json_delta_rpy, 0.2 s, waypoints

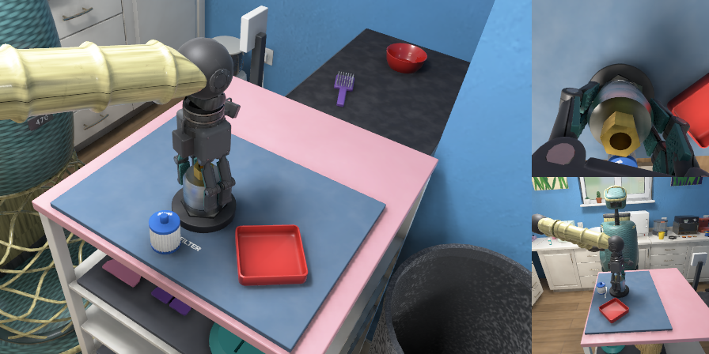R 639 -11 931, 0 1 -100, 94 -34 0, 70. Camera 1024 -532 1531, -34 67 -66, 85 52 8

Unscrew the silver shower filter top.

{"arm": {"position": {"x": 0.2, "y": -2.2, "z": -0.5}, "rotation": {"roll": 0.0, "pitch": 0.0, "yaw": 26.0}, "grip": 0.54}}
